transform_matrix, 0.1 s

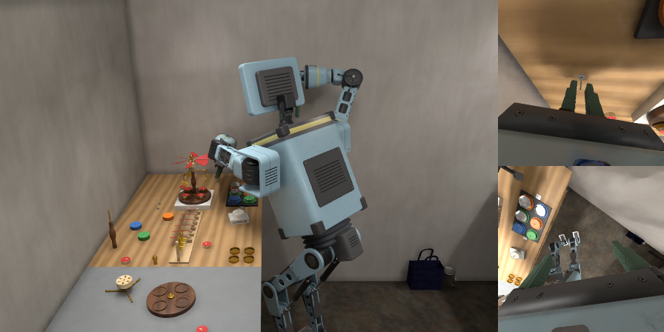R 342 -265 1187, 0 0 -100, 0 -100 0, 110. L 657 -10 838, 31 19 -93, -50 86 1, 16. Base. Camera -1080 1307 1779, 69 -62 -38, -68 -74 -3
right matrix: 1.000 0.000 -0.001 0.342 0.000 -1.000 0.002 -0.265 -0.001 -0.002 -1.000 1.187; gripper: 0.110
left matrix: -0.806 -0.502 0.314 0.657 -0.466 0.865 0.188 -0.010 -0.365 0.005 -0.931 0.838; gripper: 0.016
base: 0.000 0.000 0.000

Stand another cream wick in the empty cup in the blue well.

left matrix: -0.806 -0.502 0.314 0.657 -0.466 0.865 0.187 -0.010 -0.365 0.004 -0.931 0.837
